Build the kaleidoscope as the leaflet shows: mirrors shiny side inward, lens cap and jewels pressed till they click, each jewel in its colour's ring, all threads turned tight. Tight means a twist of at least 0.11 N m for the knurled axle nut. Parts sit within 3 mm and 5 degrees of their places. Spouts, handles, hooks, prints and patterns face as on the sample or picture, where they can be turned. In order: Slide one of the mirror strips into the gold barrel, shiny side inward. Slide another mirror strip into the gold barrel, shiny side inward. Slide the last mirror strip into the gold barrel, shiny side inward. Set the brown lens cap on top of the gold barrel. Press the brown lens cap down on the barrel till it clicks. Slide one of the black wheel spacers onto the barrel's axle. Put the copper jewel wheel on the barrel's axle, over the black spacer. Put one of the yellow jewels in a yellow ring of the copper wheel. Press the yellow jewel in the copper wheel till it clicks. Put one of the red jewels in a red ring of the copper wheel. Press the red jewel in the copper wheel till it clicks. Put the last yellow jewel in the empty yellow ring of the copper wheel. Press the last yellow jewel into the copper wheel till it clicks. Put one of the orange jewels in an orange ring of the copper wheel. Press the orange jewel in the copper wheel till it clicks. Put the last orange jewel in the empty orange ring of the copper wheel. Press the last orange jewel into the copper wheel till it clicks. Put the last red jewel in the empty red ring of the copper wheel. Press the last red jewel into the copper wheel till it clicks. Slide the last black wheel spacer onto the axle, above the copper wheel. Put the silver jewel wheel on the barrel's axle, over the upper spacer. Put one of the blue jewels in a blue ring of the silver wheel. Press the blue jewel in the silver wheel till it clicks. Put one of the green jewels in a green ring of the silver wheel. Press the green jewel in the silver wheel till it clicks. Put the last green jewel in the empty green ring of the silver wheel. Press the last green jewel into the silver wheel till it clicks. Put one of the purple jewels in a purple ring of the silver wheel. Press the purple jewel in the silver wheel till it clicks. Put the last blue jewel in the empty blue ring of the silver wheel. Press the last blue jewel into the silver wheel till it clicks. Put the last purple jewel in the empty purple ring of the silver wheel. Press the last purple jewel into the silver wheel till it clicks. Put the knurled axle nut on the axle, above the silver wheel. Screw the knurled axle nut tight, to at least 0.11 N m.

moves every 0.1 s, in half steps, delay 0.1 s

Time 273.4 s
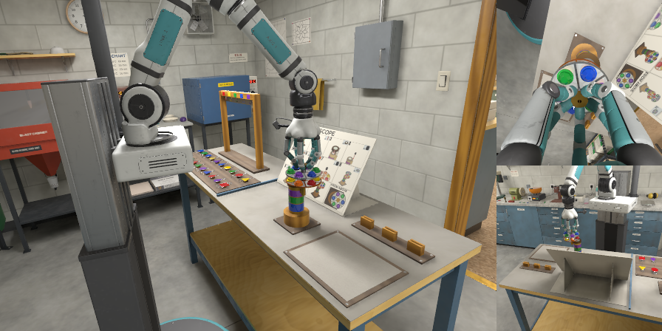C519 R542580478500600500599500486022t500481647i518494646m511516647r490516647l483495646e469446469

R496498501500602500500
R496498501500602500500
R498498501500604500500
R498498501500604500500
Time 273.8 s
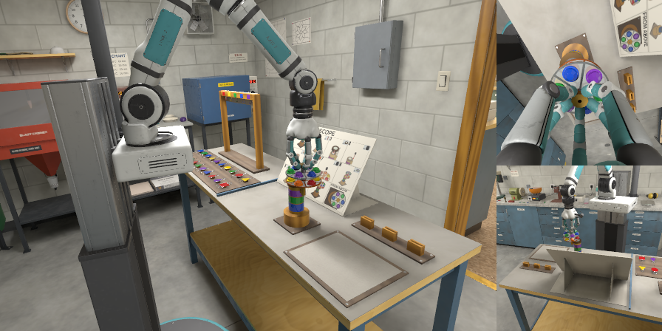C519 R542580478500600500562500421022t500481647i518494646m511516647r490516647l483495646e469446469

R498498501502604499500
R498498501502604499500i492504496m493488493r506488493
R498498501500604500500
R498498501500604500500
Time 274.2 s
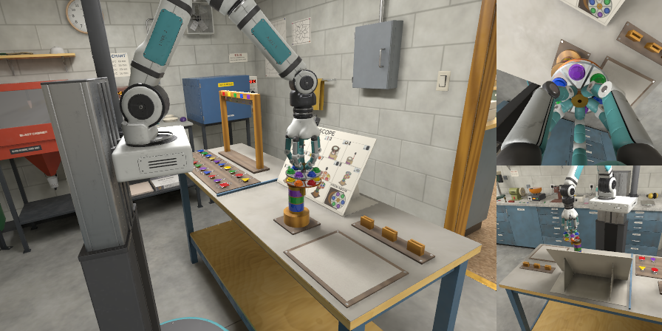C519 R542581478500600500489500401022t500481647i518494646m511516647r490516646l483495646e469446469

R498498501500600500500
R500498500500584500500
R500498500500564500500
R498498501500536500500
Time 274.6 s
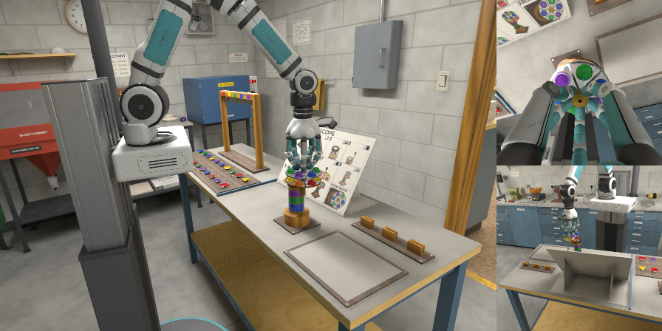C519 R542581478500600500427500432022t500481647i519494646m511516647r490516646l483495646e469447469

hold
R497498499500502500500
hold
Rt500508496i493504496m494490494r504491495l509503495
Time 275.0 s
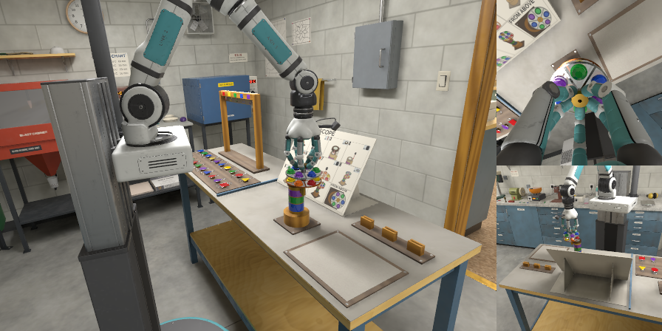C519 R542581478500600500417500445022t500481647i519494646m511516647r490516646l483495646e469447470

R499498498500498500500t500503499i497501499m497496498r502497498l503501498
R499498498500496500500t500499500i501500500m500501500r500501500l499500500
R497498499500494500500
R498498501500492500500t500499500i501500500m501500500r499500500
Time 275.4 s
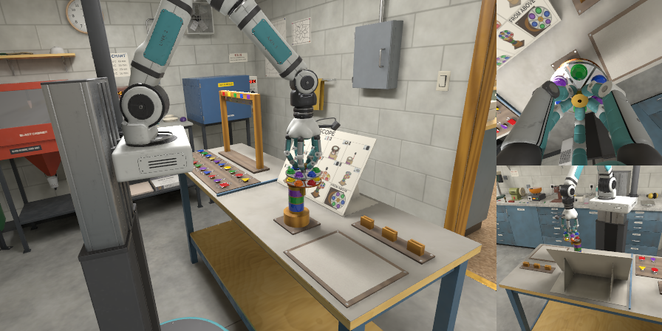C519 R542580478500600500418499443025t500480647i520494647m512517647r489517647l482494647e469447470

R497498499502488499500t500499500i501500500m501500500r499500500l499500500
R499498498502482499500t500497500i502499500m502501500r498502500l498499500
R499498498500462500500i503498499m502502499l497499499
R497500499500440500500i502499500m502502499l498499500
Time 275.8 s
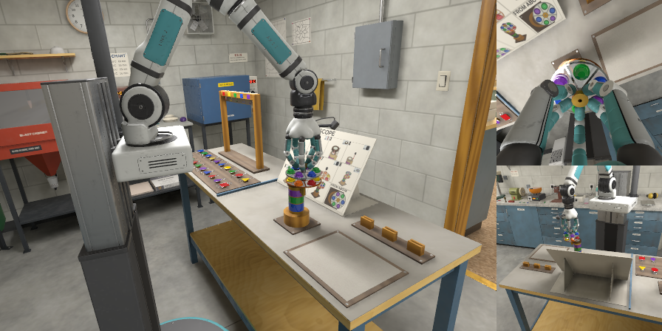C519 R542580478500600500425500434028t500477647i522493647m513518647r488518647l481494647e469447469

R497500499500418500500i501500500
R497498499500402500500i499500500l498499500
R497498499500396500500i499500500r499501500l498499500
R497498497502396499500m500499500
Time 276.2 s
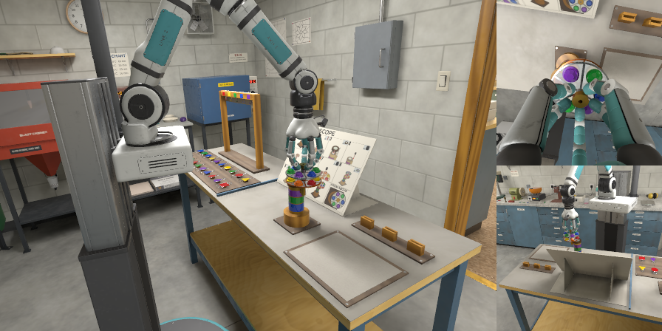C519 R542581478500600500489499401032t500476647i523492646m515520646r487519647l478493646e469447470

R497498497502396499500
R499498496500394500500r499500500
R499498498500394500500
R497498499500396500500
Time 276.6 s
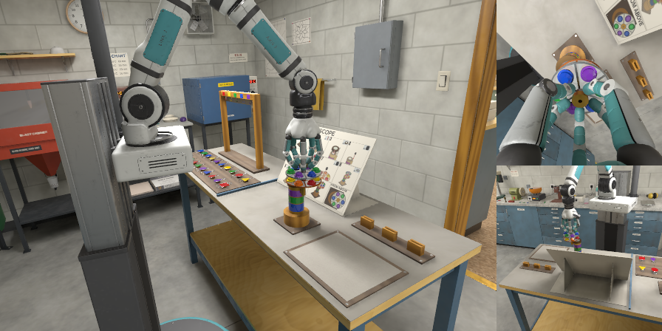C519 R541580478500600500554500416032t500476647i522492646m514519646r486520647l477493646e469446469

R497498497500396500500
R499500496500394500500
R499500496500394500500
R499498498500394500500
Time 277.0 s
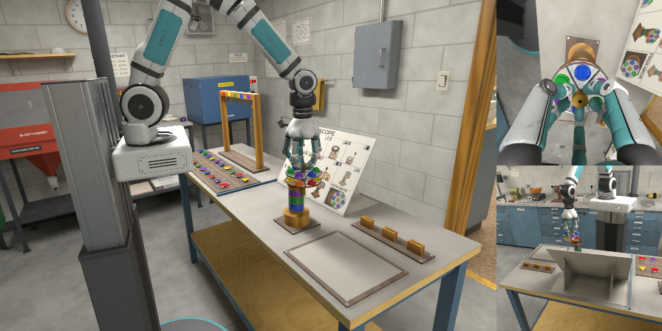C519 R541581478500600500598500479032t500476647i522492646m514519646r486519647l477493646e469446469

R499498498500396500500
R499498498500396500500
R499498498500394500500
R499498498500394500500
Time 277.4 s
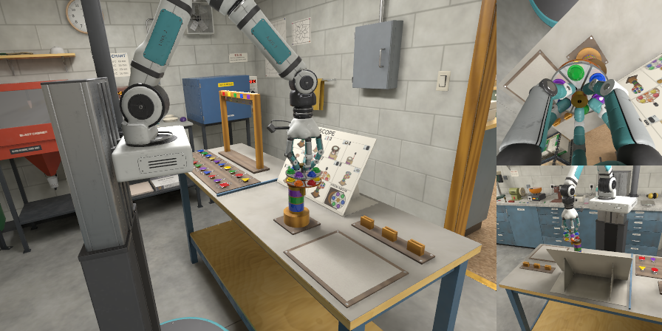C519 R542580478500600500584500554032t500476647i522492646m514519646r486519647l477493646e469446469

R499498498500396500500
R497500499500396500500
R497500499500394500500
R497498499500394500500
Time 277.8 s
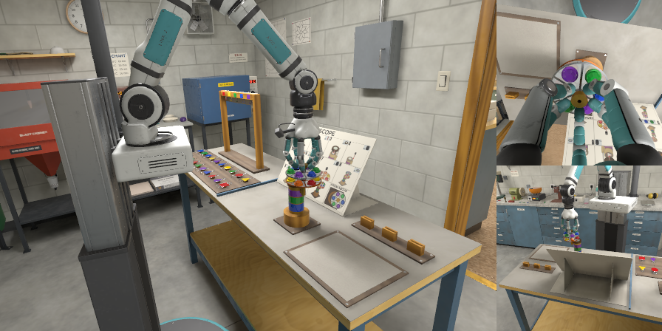C519 R542581478500600500522500598032t500476647i522492646m514519646r486519647l477493646e469447469

R499498498500396500500
R500498500500396500500
R500498500500396500500t500502499r501499500l501500500
R497498499500412500500t500505499i496501500m497497500r503496500l504501500
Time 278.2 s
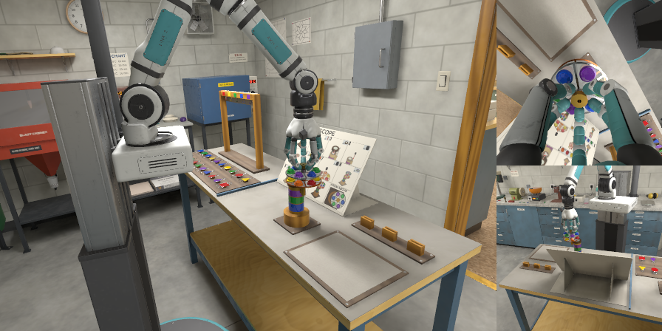C519 R542581478500600500447500585032t500476647i522492646m514519646r486519647l477493646e469447469

R497498499500434500500t500506500i496502500
R497498499500466500500i496502500m497497500r503496500l504502500
R499498498500496500500t500499500i498501500m497496500r503495500l505502500
R499498498500528500500i500499500m499498500r500499500l500501500
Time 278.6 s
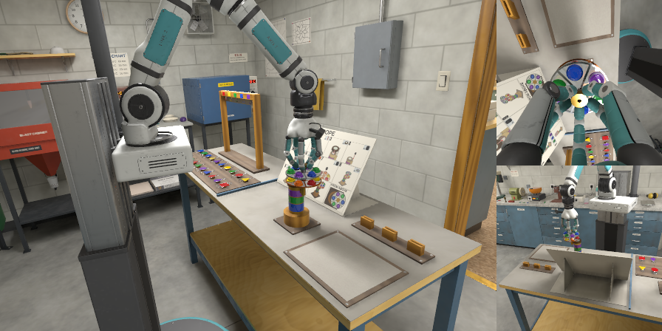C519 R542580478500600500419500558024t500480647i520494647m512517647r488516647l480493647e469447469

R497500499500554500500t500505498i495501498m498496498r503495497l505501498
R499500498500578500500t500509497i490503495m494493495r506492494l509503495
R499500496500594500500t500511496i487505493m492491493r508489493l513504493
R497498497500600500500t500510495
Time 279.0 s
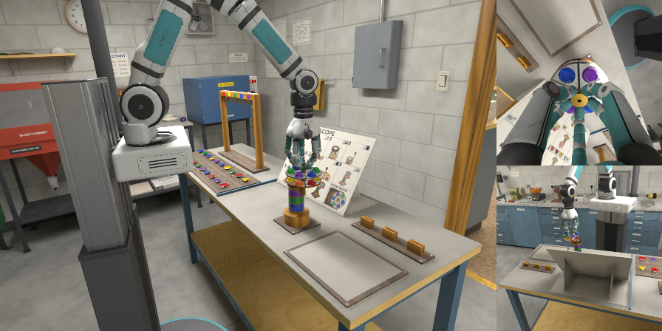C519 R542581478499600500452500588022t500481647i519494647m512515647r490515647l481495647e470447470

R497498497499602498500r507489493
R497498497500604500500i488503494m492491494
R497498499500604500500
R497498499500604500500
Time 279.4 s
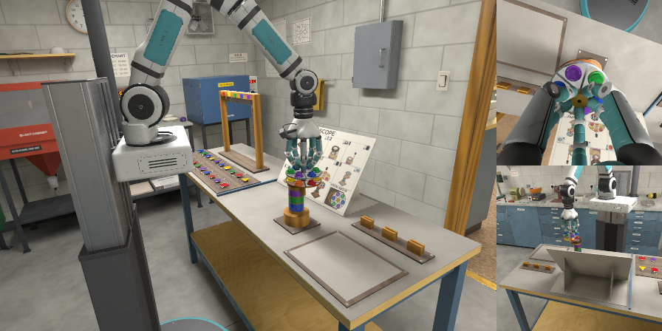C519 R542581478500600500526500597021t500482646i518495646m512515646r489515647l482495646e469447469

R497498499500604500500
R496498499500604500500
R496498499500602500500
R496498499500602500500
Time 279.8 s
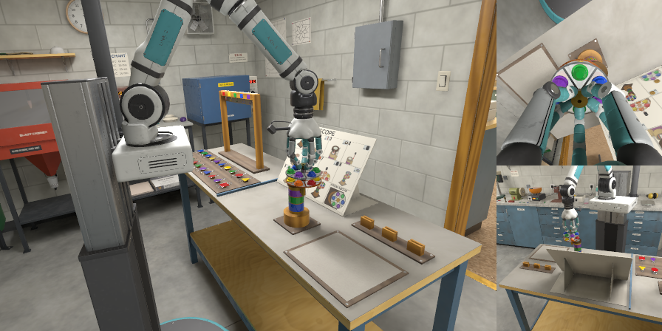C519 R542581478500600500590500543021t500482646i518495646m512515646r489515647l481495646e469447469

R496498499500604500500
R496498499500604500500
R496498499500604500500
R496498499500604500500
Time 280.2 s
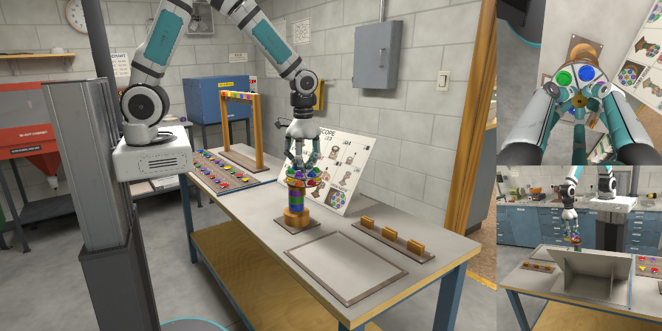C519 R542581478500600500597500477022t500482646i518495646m512516646r489515647l481495646e469447469

R496498499500604500500
R496498499500602500500
R496498501500602500500i489502494m492492494r507490493
R498498501500604500500
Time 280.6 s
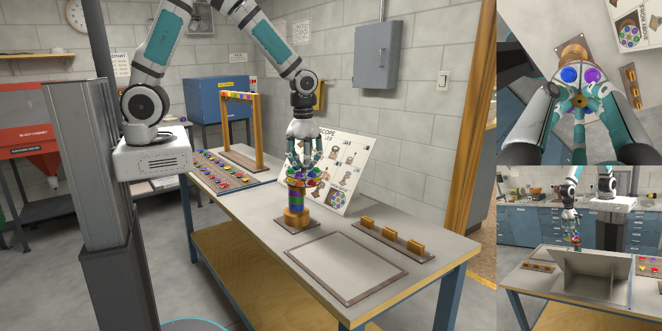C519 R542581478500600500555500416022t500482646i518495646m512516646r490515647l482495646e469447469

R498498501500604500500
R498498501499604498500
R498498501499604498500
R497498499500602500500
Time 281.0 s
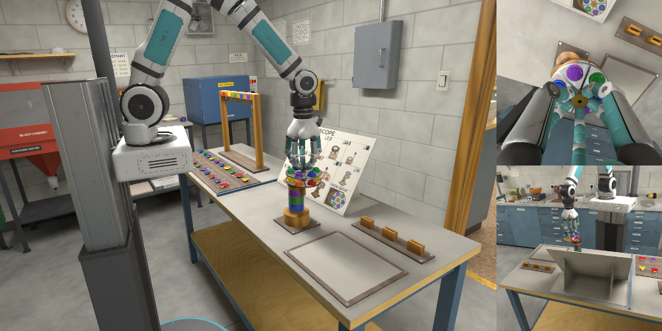C519 R542581478500600500481500402022t500482646i518495646m512516646r490516646l482495646e469447470

R497498499500602500500
R498498501500588500500
R498498501500566500500
R497498499500538500500t500509495i488503494m491492494l511504494
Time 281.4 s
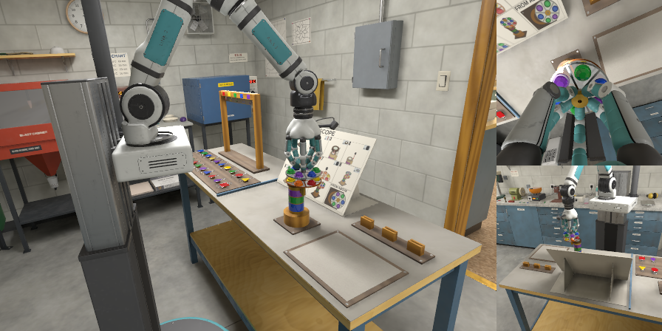C519 R542581478500600500423500436022t500482646i519495646m512516646r490516646l482495646e469447470

hold
hold
Rt500508496i490503495m492493495r506491495l509503495
R497498499500496500500t500503498i496501498m497497498r502496498l504501498
